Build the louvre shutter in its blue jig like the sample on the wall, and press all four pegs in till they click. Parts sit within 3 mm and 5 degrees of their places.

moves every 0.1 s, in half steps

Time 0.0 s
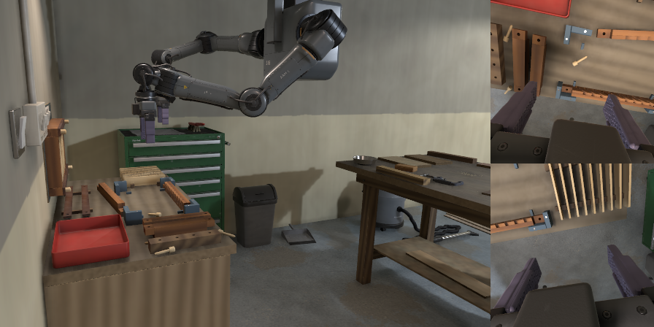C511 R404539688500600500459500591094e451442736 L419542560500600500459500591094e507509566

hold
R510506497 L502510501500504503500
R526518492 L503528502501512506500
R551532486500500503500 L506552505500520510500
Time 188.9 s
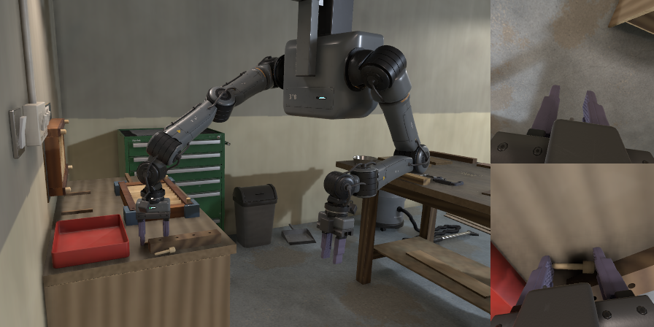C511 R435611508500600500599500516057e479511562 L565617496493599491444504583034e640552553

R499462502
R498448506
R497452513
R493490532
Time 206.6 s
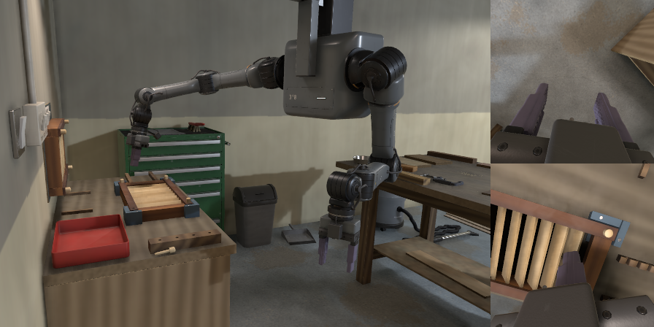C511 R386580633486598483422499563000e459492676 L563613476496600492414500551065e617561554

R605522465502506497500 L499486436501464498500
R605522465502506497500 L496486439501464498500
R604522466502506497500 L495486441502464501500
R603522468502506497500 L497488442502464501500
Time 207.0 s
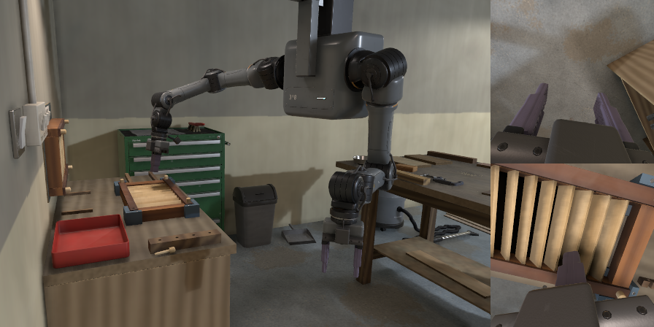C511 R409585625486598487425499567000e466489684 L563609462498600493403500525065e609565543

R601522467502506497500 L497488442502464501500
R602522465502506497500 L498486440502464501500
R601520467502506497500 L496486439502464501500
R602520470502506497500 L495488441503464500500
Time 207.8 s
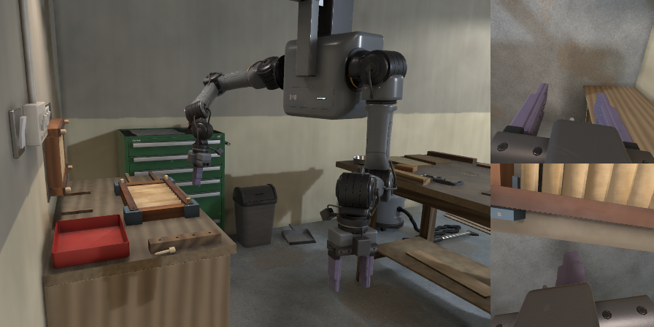C511 R452593612488599492432497573000e466494683 L561604437500600495404499472065e600567517

R600522468502506497500e478542463 L497486442502464501500
R597532469504506498500e474554452 L497488442502464501500
R590548471504506498500e479566446 L495488441502466501500
R577562476502506497500 L495486441502464501500
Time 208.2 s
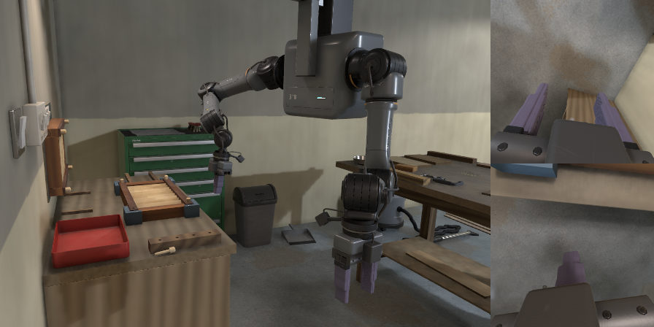C511 R477601604489599495436497577000e461506673 L560601422500600497417499444065e595564505

R559568482501504498500 L497486442502464501500
R539560489501502498535 L497488442502464501500
R523542493 L495488441502464501500
R512524497 L494486445502466501500
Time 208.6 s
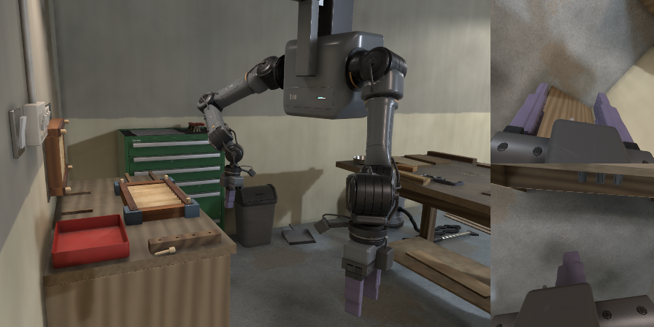C511 R486614601490599497438497578000e462517667 L559598409500600499436499423065e591559492

L495488451502470501500
L496492462500478500500
L497494475500484500500
L500496487500490500500
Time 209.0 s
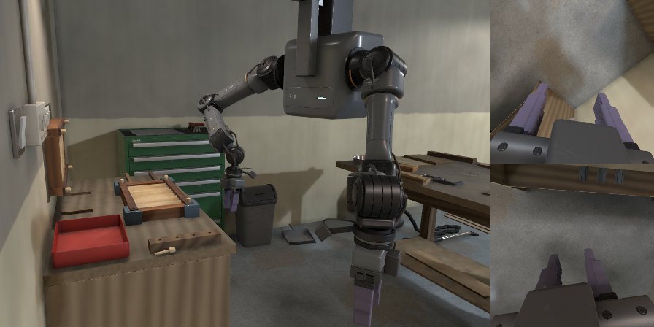C511 R487615601490599497438497578035e462517667 L558596400500600500452500412065e588554484

R500500500
L500500500
hold
hold
B500498497
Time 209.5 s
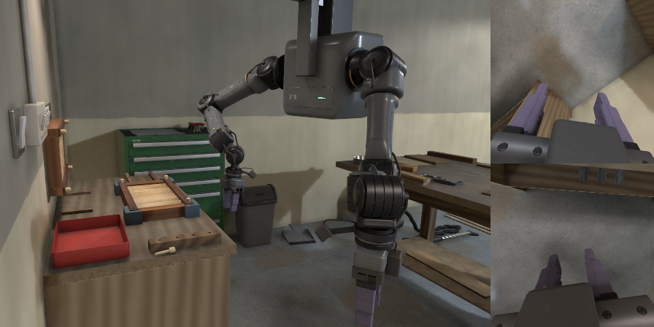C511 R487615601490599497438497578035e462517667 L558596399500600500453500412065e588554483

B499494488
B497487475
B495480462
B493474451
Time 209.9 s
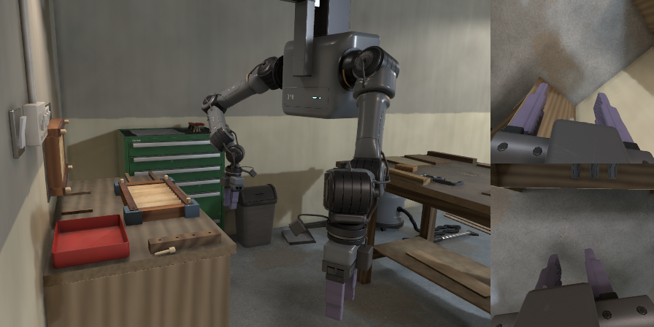C511 R487615608490599497442497581035e466518679 L547595403500600500449500414065e579554487

B492469442
B491465435
B490463430
B490462428
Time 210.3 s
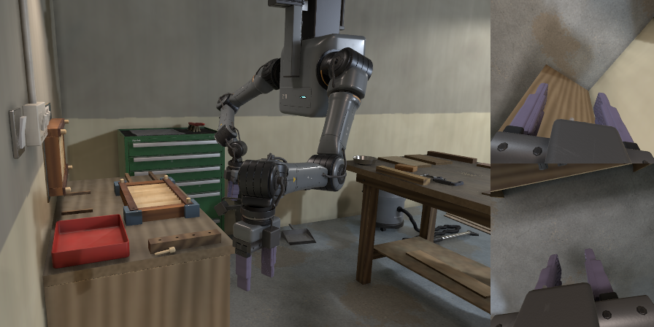C511 R489615643490599499461497592035e483517713 L503596430500600500431500427065e555554502

B490461428
L501500498 B490462430
B491466434
B492470441
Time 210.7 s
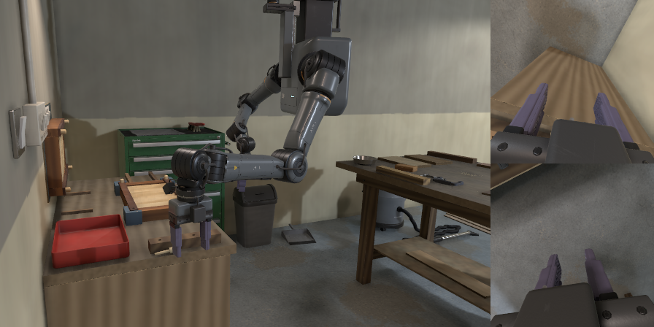C511 R498615677490599502482497598035e508517746 L466596465500600500417500444065e532554524

B493474450
B495479461
B497486473
B499493486
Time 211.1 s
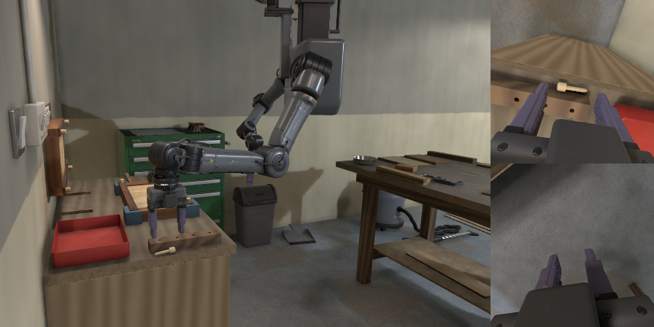C511 R507615693490599503494497600035e526517762 L450596487500600500411500454065e522554539

hold
hold
hold
hold
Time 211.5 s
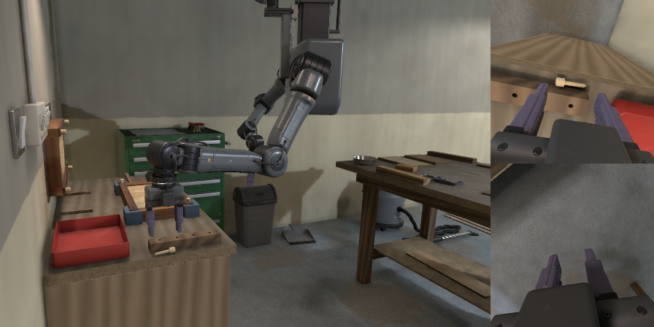C511 R508615694490599503495497600035e526517762 L448596489500600500410500455065e521554540

hold
hold
hold
L499522502500502500500
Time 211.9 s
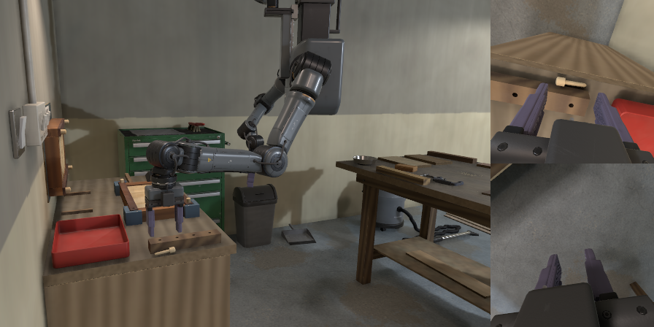C511 R508615694490599503495497600035e526517762 L448596489500600500410500456065e521554540

L498546506500506500500
L498558506
L499560502500502500500
L498548499
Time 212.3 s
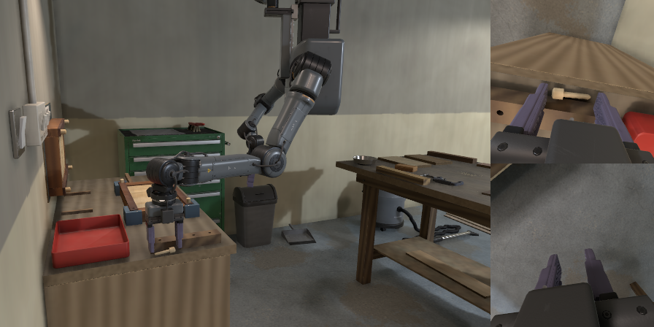C511 R508615695490599503495497600035e526517763 L448609490500600501409500458065e520554542

L500532500
L500516500
hold
hold
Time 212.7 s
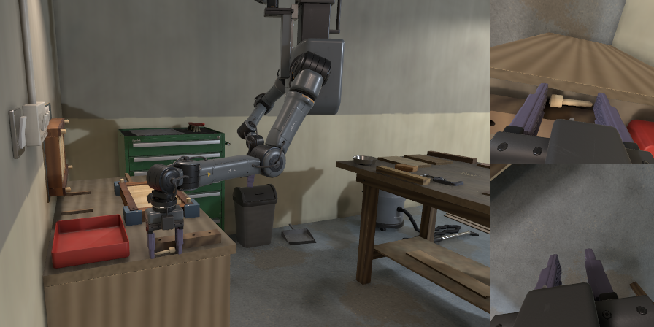C511 R508615695490599503495497600035e526517763 L448612490500600500409500458065e520554543

L500498500498502499460
L500500500498502499460
L500500500500500500460
hold
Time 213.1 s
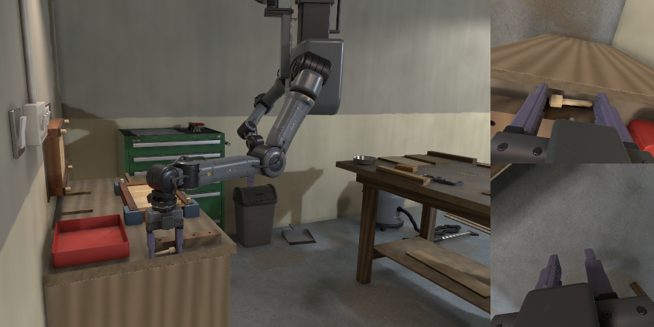C511 R508615695490599503495497600035e526517763 L448612490500600500409500459060e520554543

hold
L500500500500500500490
L500498500500500500490
L500480500500500500490
L500462500
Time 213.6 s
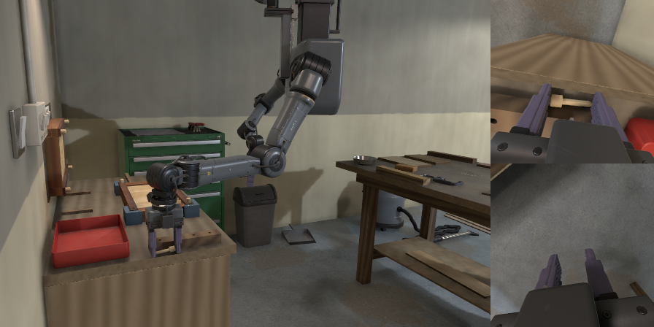C511 R508615695490599503495497600035e526517763 L447610490500600500409500459057e520554543

L500448500
L499444504500496500500
L494454518500484500500
L487470533500472500500
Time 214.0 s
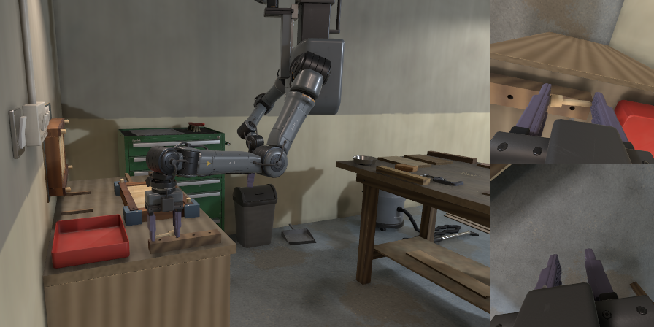C511 R508615694490599503495497600035e526517763 L447599492500600500411500454057e521554541

L484488541500466500500
L483500542500464500500
L483506542501464498500
L483506542502464501500
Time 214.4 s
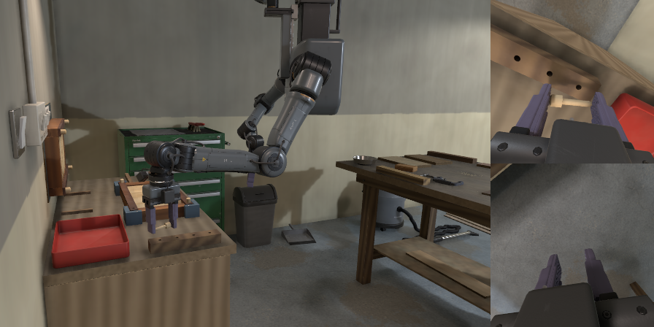C511 R508615695490599503495497600035e526517763 L443598501500600500427500432057e520555543

L483508542502466501500
L484508543500466500500
L484510543500464500500
L484514541500464500500
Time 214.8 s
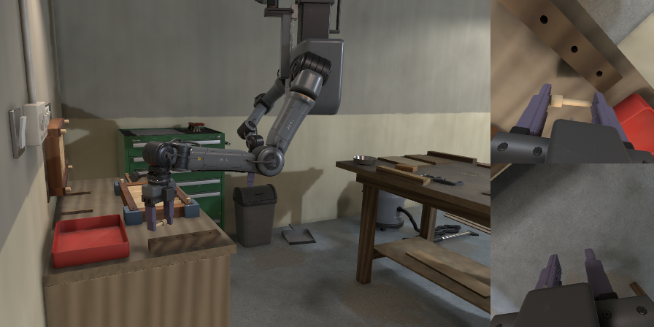C511 R508615695490599503495497600035e526517763 L440599509500600500445500416057e519555546

L486526537500468500500
L488538531500474500500
L491538521500484500500
L494530511500492500500
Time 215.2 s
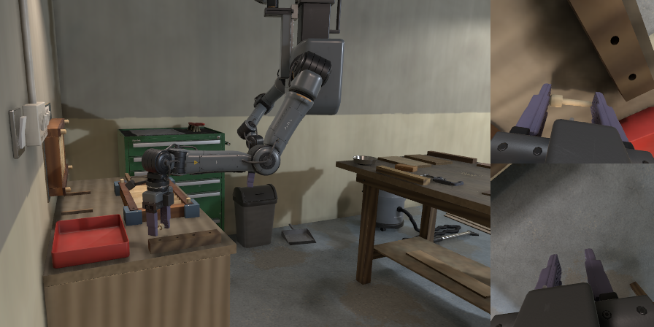C511 R508615695490599503495497600035e526517763 L437607517500600500466500406057e517555550

L498516503500496500500
hold
hold
hold
hold
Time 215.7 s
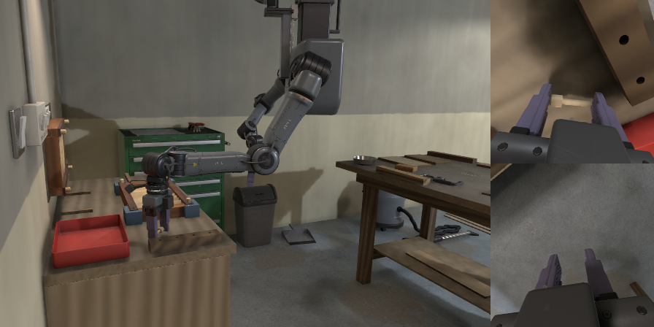C511 R508615695490599503495497600035e526517763 L436609518500600500468500405057e516555551

L502508501
L502514501
L502514501
L500510500
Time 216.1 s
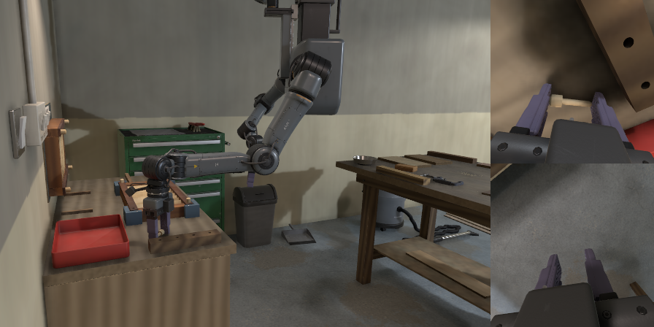C511 R508615695490599503495497600035e526517763 L437611518500600500468500405057e516555552

L500506500
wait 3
L500500500500500500510
L500500500500500500509
hold
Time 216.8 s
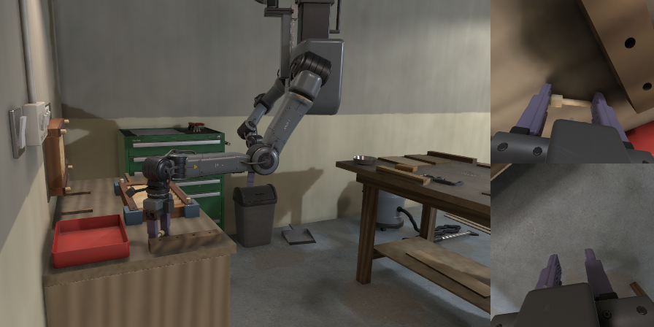C511 R508615695490599503495497600035e526517763 L437612518500600500468500405057e516555553

hold
hold
hold
L500488500
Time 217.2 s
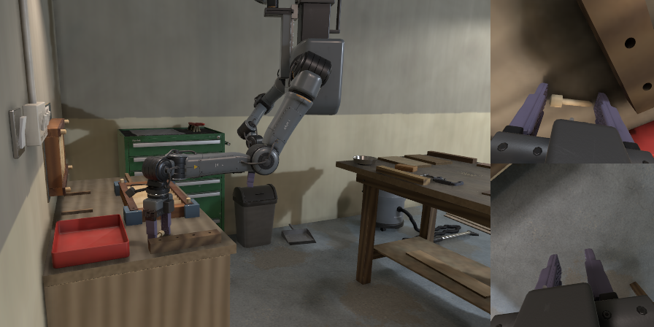C511 R508615695490599503495497600035e526517763 L437612518500600500468500405066e516555553

L500464500500502500500
L500458500497510500500
L502472501494522498500
L502486504491532495500
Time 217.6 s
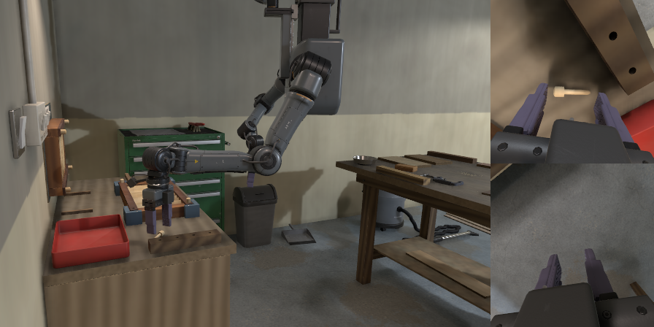C511 R508615694490599503495497600035e526517763 L437604518501600497457497410066e518555549

L502494504489536494500
L500498503489536494462
L500498503489536494500
L500498503489536494500
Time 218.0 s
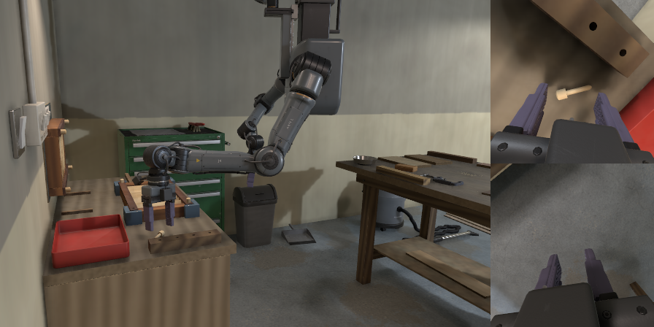C511 R508615695490599503495497600035e526517763 L437604519503599487433493426066e520556546

L502498504491534495500
L502498504491534495500
L500500503489536494500
L499498504489536494500
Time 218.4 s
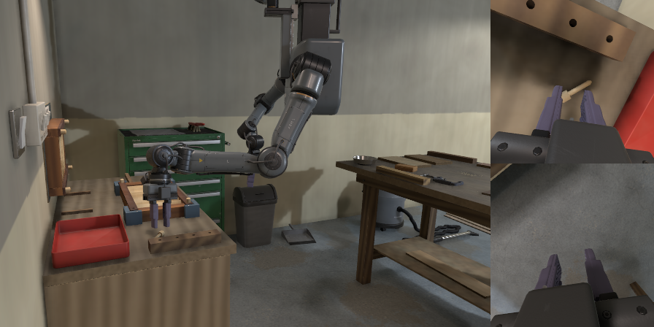C511 R508615694490599503495497600035e526517763 L437603520503598478415491448028e523556543

L499498504491534495500
L500498503491534495500
L500498503489536494500
L500498503489536494500
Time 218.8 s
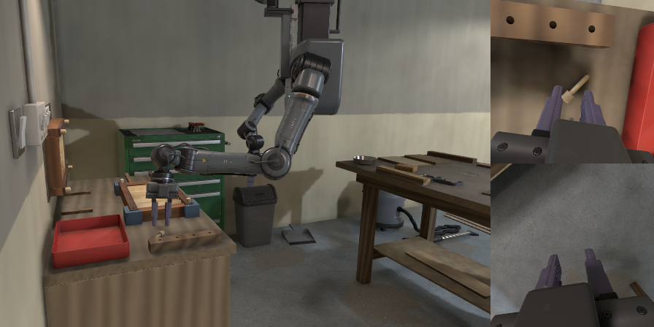C511 R508615695490599503495497600035e526517763 L437603521500596471405491470028e526556541

L499498504491534495500
L499498504491534495500
L499498504489536494500
L498498503489536494500
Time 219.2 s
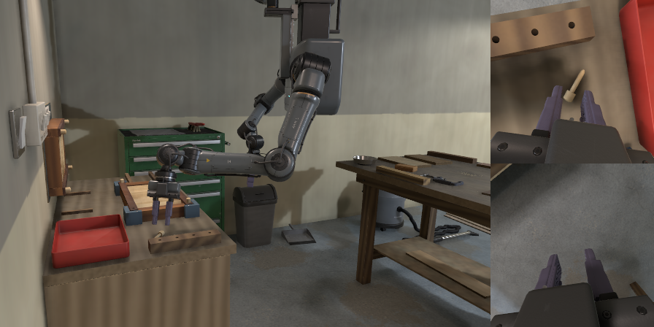C511 R508615695490599503495497600035e526517763 L437602522494593464400494501028e529557538

L498498503491534495500
L499498504491532495500
L499496504491530495500
L500498503492524497500
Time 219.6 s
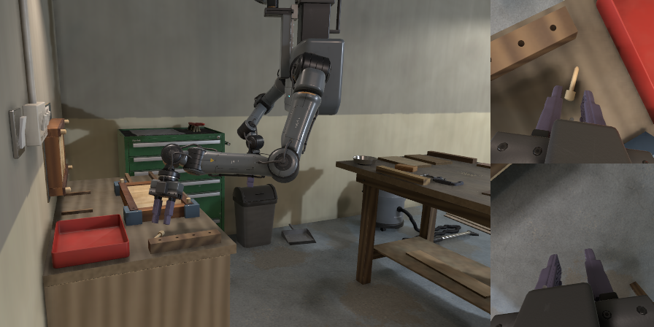C511 R508615695490599503495497600035e526517763 L437602523488591459403499525028e532556535

L499500502496516499500
L499500502498510499500
hold
hold
hold
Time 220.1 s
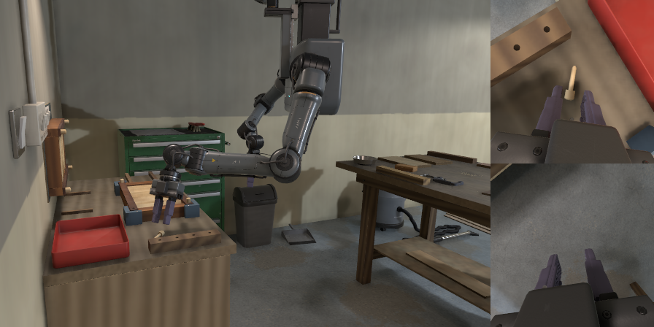C511 R508615695490599503495497600035e526517763 L437602523486590459405500532028e534557534

L501520496
L499540492
L499540492
L499530494
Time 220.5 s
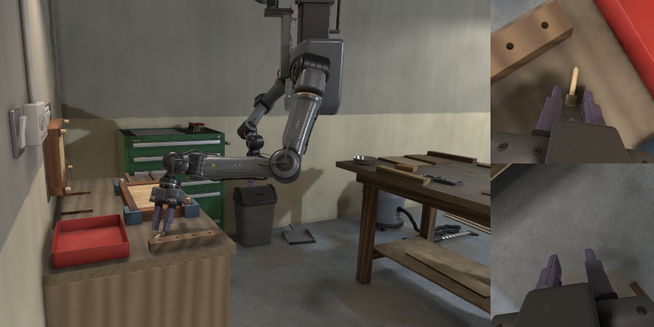C511 R508615695490599503495497600035e526517763 L437608522486590459405500531028e534557536

L500518497
hold
hold
L500498500500498500472
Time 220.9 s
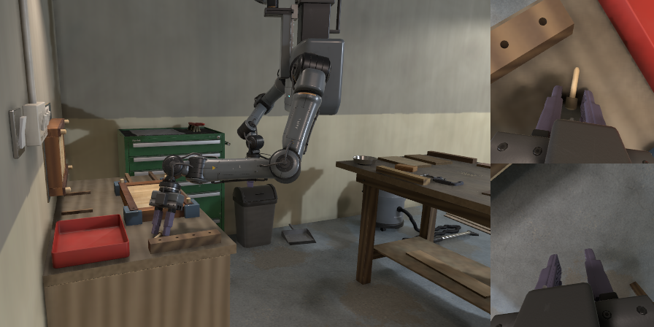C511 R508615695490599503495497600035e526517763 L437611521486590459405500531028e534557536

hold
hold
hold
hold
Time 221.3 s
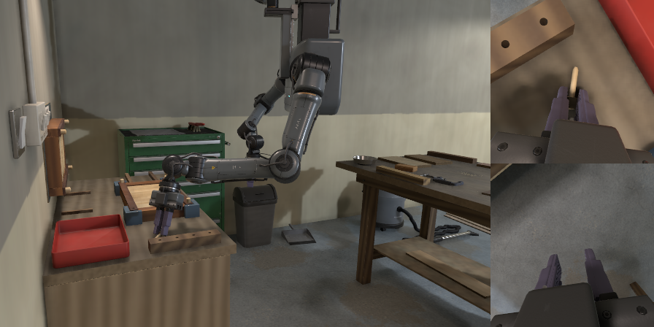C511 R508615695490599503495497600035e526517763 L437610521487590459405500531014e534557536

hold
L500496500
L500478500
L498454499
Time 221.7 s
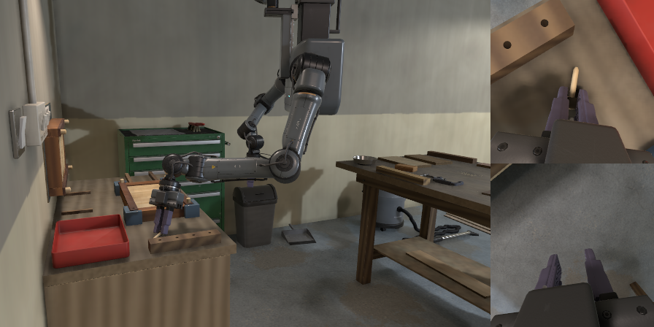C511 R508615695490599503495497600035e526517763 L437608521487590459405500531014e534557536

L496426502503500500500
L492412507508498499500
L485432516520492500500
L481462525529488502500
